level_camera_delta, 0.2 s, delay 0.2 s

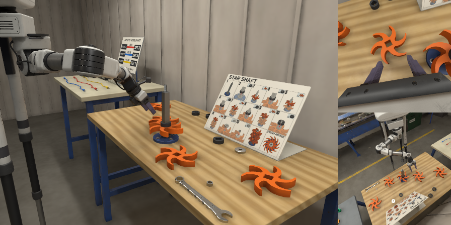R -98 352 1225, 50 81 29, 52 -1 -85, 66. Base. Camera 446, 0 29 96, 100 0 0

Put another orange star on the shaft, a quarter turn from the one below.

R490507546497486505500 B500500500
